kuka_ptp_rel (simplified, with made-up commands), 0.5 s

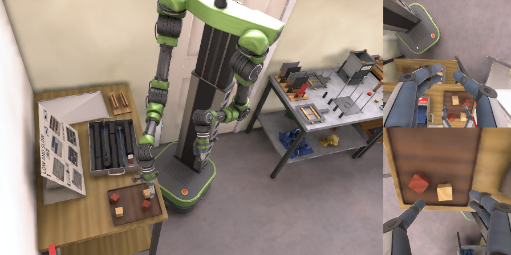R joints -29 27 63 24 -58 140, 594 102 76, 0 0 -100, -48 -88 0, 85, tips 0 -52 146, 12 50 146, -12 51 147. L joints -14 -21 140 -36 -97 -128, 340 223 201, 0 0 -100, 64 77 0, 21, tips 0 20 146, 12 -18 146, -12 -19 147. Torso joints 753. Base. Camera 1219 543 1484, -60 -27 -76, -56 81 16

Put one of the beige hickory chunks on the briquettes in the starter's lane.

R: PTP_REL {A1 -0.03, A2 1.05, A3 -3.87, A4 0.78, A5 2.57, A6 -1.39}
R: GRIP(51.7)
R: SET_thumb({thumb_x 0.0, thumb_y 10.5, thumb_z 0.0})
R: SET_index({index_x 0.0, index_y -9.8, index_z 0.0})
R: SET_middle({middle_x 0.0, middle_y -9.3, middle_z 0.0})
L: GRIP(20.5)
